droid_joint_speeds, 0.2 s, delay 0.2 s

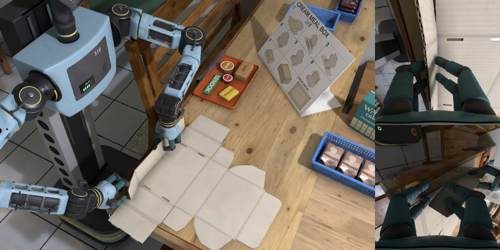R joints 53 91 -84 121 129 -44 -84, 348 -216 36, 8 74 -67, 7 66 75, 30, tips 19 -23 131, 19 23 131, -19 23 131, -19 -23 131. L joints 78 22 -92 103 81 -88 -105, 389 20 35, -5 1 -100, 99 -11 -5, 0, tips 19 1 128, 19 -11 129, -19 -11 130, -19 2 129. Torso joints 606. Base. Camera 850 -695 1139, -31 57 -76, 88 48 1

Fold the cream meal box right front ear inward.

[0.12, -0.51, 0.05, -0.22, -0.31, 0.01, 0.46, 0.73, 0.000, 0.000, 0.000, 0.000, 0.000, 0.000, 0.000, 0.000, 0.000, 0.000, 0.000, 0.000, 0.00, 0.00, 0.00, 0.01, 0.00, 0.00, 0.01, 1.00, 0.000, 0.000, 0.000, 0.000, 0.000, 0.000, 0.000, 0.000, 0.000, 0.000, 0.000, 0.000, 0.000, 0.000, 0.000, 0.00]
